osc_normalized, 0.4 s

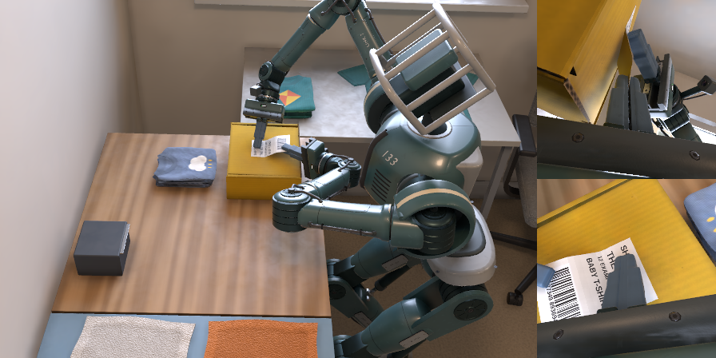R 418 -264 101, 18 72 -67, 97 -25 -1, 0. L 335 -235 108, 75 -65 -13, 17 0 99, 0. Base. Camera 432 1168 1220, -3 -75 -66, -100 1 3

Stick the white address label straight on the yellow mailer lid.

[0.004, -0.003, 0.007, 0.000, 0.000, 0.000, 0.99, 0.000, 0.000, 0.000, 0.000, 0.000, 0.000, 1.00, 0.000, 0.000, 0.000]
